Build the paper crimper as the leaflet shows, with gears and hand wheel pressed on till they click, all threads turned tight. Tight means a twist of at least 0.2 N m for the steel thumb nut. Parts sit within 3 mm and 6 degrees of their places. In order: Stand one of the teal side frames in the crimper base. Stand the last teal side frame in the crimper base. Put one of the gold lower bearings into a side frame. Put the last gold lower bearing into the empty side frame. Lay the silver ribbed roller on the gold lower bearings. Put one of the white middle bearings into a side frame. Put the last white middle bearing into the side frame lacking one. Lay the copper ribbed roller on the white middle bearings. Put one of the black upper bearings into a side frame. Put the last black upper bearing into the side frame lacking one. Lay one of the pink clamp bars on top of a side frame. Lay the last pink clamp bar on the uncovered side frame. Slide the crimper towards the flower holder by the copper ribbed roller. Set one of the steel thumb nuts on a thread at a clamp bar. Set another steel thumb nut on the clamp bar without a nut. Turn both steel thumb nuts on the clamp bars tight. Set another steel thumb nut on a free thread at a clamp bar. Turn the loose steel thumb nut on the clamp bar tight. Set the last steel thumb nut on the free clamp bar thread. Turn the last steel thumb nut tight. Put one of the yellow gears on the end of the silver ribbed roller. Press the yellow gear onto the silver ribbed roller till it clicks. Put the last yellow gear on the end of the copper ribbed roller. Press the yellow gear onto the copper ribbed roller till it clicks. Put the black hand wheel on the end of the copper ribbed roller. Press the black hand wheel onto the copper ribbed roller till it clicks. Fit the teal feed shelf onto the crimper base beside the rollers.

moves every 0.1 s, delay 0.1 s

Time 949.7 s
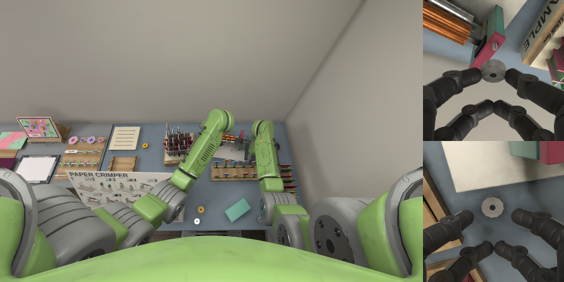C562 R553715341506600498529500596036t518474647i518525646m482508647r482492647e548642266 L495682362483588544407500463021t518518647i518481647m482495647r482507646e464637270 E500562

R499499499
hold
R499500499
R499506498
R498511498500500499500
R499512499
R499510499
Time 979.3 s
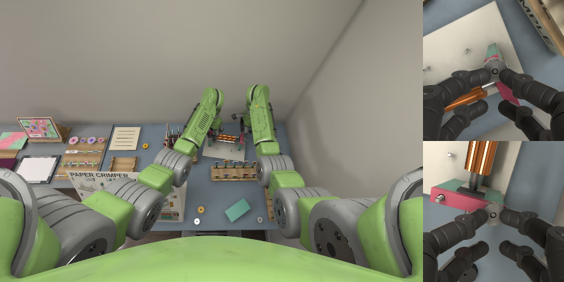C562 R543693369500600500480500598010t519487647i518514647m482513647r482487647e545630291 L499693364500600500424500565007t518513646i518489646m482487647r482513646e469626292 E500562

R494498506500446500500 L501504489500559500500i500493504
R493499505501444500500t499500499i500499500 L499505488500558500500i500493504
R492499505501444500500i500501501 L498505489500558500500i500493503
R492499503500443500500 L496505489500559500500
R491499501500443499500 L494505490500559500500i500493503
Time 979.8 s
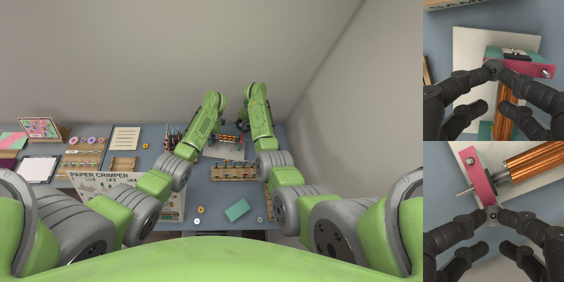C562 R539693372499600500405499531009t518487646i518512646m482513647r482487647e544626295 L500693359500600500527500596009t518513646i518487647m482487647r482513646e468627288 E500562

R490500499500444500500i500501500 L492506491500558500500i500493503
R491500497500444500500 L490506493500558500500
R492499496500443500500 L489506494500559500500
R492499495500443500500 L489505497499559499500
R493500494500444500500 L489505499499558499500
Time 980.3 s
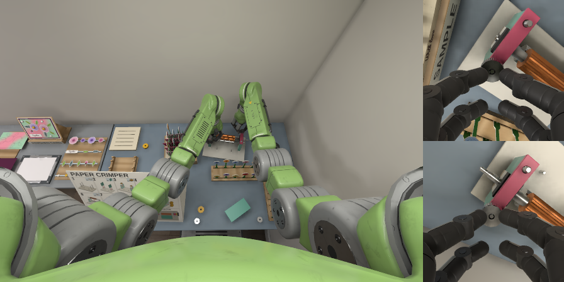C562 R536693372500600500418500442010t518487646i518513647m482513647r482487647e543626295 L498693356499600501594501535010t518513646i518487647m482487647r482513646e466628285 E500562

R495501493500444500500 L489506501500558500500
R498500492500444500500 L490506502500558500500
R500499491500443500500 L492504502499551500500i500493503
R501500491500443500500e501497491 L494502502499541500500i500492503
R503500491500444500500 L498500500499517500500
